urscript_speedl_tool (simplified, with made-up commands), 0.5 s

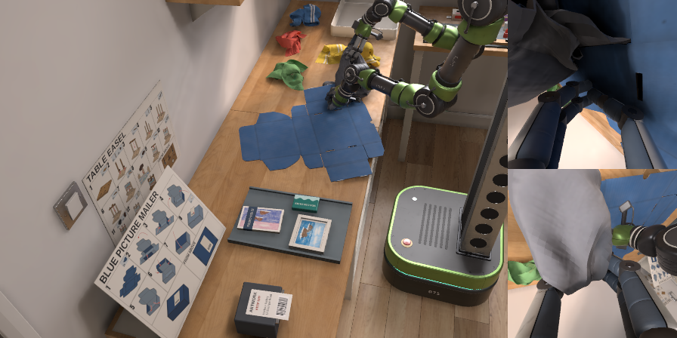R 284 1031 1665, -47 81 -36, 17 -31 -93, 0, tips 0 -8 145, 12 2 146, -12 3 148. L 201 1197 1611, -28 66 70, -33 62 -71, 0, tips 0 1 143, 12 -9 147, -12 -3 147. Base. Camera 1221, -7 70 72, 100 10 0

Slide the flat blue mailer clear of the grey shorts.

right: speedl(in_tool([-0.037, 0.023, -0.009, 0.00, -0.02, -0.01]), a=5)
right: rq_move(255)
right: set_thumb([0.000, 0.000, 0.000])
right: set_index([0.000, 0.000, 0.000])
right: set_middle([0.000, 0.000, 0.000])
left: speedl(in_tool([0.006, 0.012, 0.001, 0.00, 0.00, 0.00]), a=5)
left: rq_move(255)
left: set_thumb([0.000, 0.002, 0.000])
left: set_index([0.000, 0.000, 0.000])
left: set_middle([0.000, -0.002, 0.000])
set_base([0.000, 0.000, 0.000])
